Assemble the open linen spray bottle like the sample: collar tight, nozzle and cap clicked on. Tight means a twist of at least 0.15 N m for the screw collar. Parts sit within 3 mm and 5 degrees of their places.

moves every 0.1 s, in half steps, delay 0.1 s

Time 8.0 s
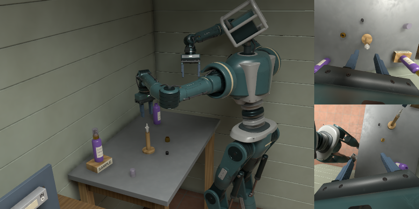C522 R540636684494588454401500513080e611573740 L476667631500600500425500434040e505617562

R453604459463568515500 L500514500
R449606481466566520500 L500514500
R444604508469566523500 L500514500
R442602529472566527500 L498512501
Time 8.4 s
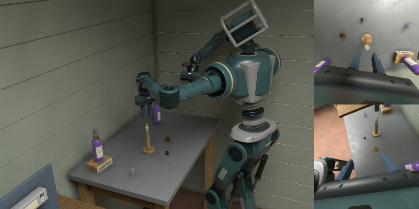C522 R529661677455570444422500562080e607584744 L476671632500600500424500435032e505617562

R440596551475566530500 L498510501
R440588567478566533500e462576505 L500510500
R440580582481566537500e471606516 L500510500
R443574591486566537500e489644528 L500508500
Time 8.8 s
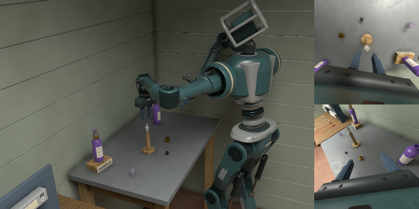C522 R516679689420547463459501591080e600600746 L475673631500600500424500435032e505617562

R444570597492566538500e517680531 L500508500e500504500
R446566603496568538500e532696518 L500506500
R450562602502564535500e519668486 L500506500
R453548590505556532500 L500504500
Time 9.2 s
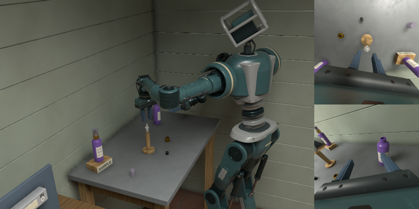C522 R505694709403523504505501600080e603636748 L475674632500600500424500435032e505617562

R459532562505538524500 L500506500
R468516534504522513500
R480504518
hold
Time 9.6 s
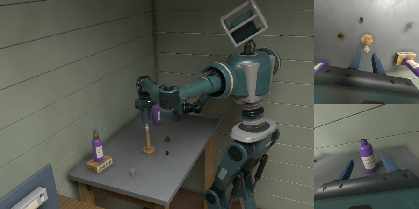C522 R499698718403512523523500597080e601647742 L475675632500600500424500435032e505617563

R499500502500502500500
hold
hold
hold
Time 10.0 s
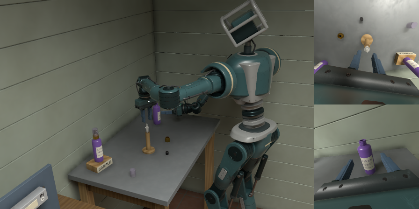C522 R499698718404512524524500597080e601647742 L475675632500600500424500435032e505617563

R509502495
R516504489
R510506491
R499506496
R494504500
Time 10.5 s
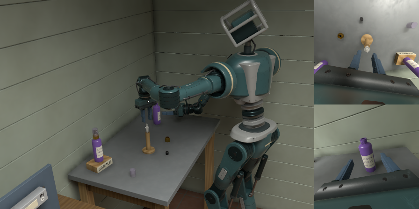C522 R501699717404512524524500597080e602648742 L475675632500600500424500435032e505617563

hold
hold
hold
hold
R477502507 L499520498500502500500
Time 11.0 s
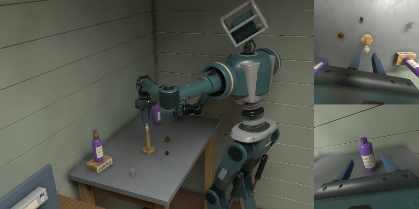C522 R500699717404512524524500597080e601648741 L475675632500600500424500435032e505617563

R452504514 L498540499502502501500
R434506517 L498544499
R434508517 L500534500
R444506516 L500520500
